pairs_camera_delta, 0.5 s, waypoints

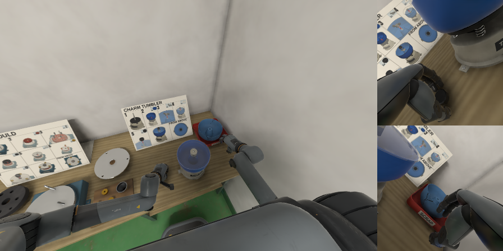R 221 124 761, 1 39 92, -40 -84 36, 46, tips 17 15 123, 26 78 124, 6 78 124, -13 40 67. L -141 296 738, 0 67 74, -4 74 -67, 46, tips 16 -15 124, 26 -78 125, 6 -78 124, -13 -40 66. Base. Head -14 49. Camera 770, 0 -66 -75

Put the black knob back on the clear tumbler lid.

R: grip=+1 thumb thumb_x=+0 thumb_y=+0 thumb_z=+0 index index_x=+0 index_y=+0 index_z=+0 middle middle_x=+0 middle_y=-1 middle_z=+0 ring ring_x=+0 ring_y=+0 ring_z=-1 | L: position x=+0 y=-1 z=+0 rotation rx=+0.1 ry=+0.0 rz=+0.0 grip=-33 thumb thumb_x=+0 thumb_y=-13 thumb_z=+0 index index_x=-1 index_y=+14 index_z=+0 middle middle_x=+0 middle_y=+14 middle_z=+0 ring ring_x=+0 ring_y=+0 ring_z=+0
